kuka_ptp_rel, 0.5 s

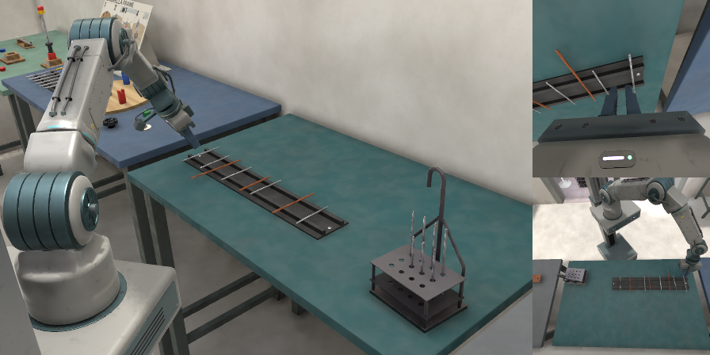R joints -14 60 0 66 -30 38 -102, 782 105 876, 39 -23 -89, 66 74 9, 13. Torso joints 547. Base. Camera -561 -548 1522, 84 28 -46, 28 -96 -7

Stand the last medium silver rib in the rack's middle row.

PTP_REL {A1 -1.05, A2 4.36, A3 2.06, A4 -7.92, A5 -0.70, A6 6.40, A7 -6.17}
